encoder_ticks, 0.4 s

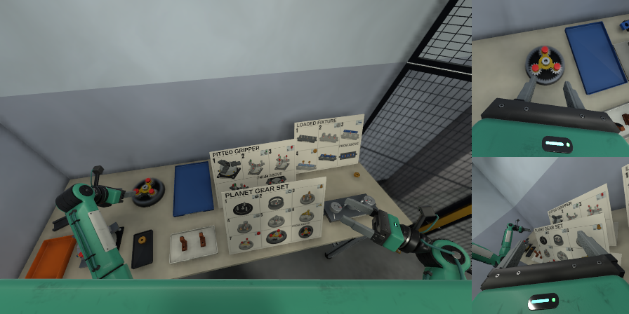R joints -30 18 36 124 -69 72 -47, 364 -341 330, 61 79 -10, 69 -58 -43, 110. L joints 5 4 37 108 26 -89 135, 517 473 175, 58 -12 -81, -22 -98 -1, 57. Torso joints 904. Base. Camera 131 0 834, 67 0 -75, 0 -100 0
1704,2255,2462,3461,1268,2871,1514,110,2107,2092,2471,3277,2349,1033,3587,57,904,0,0,2048

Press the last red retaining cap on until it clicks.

1705,2256,2461,3460,1267,2870,1515,110,2070,2081,2542,3390,2325,985,3679,62,904,0,0,2048
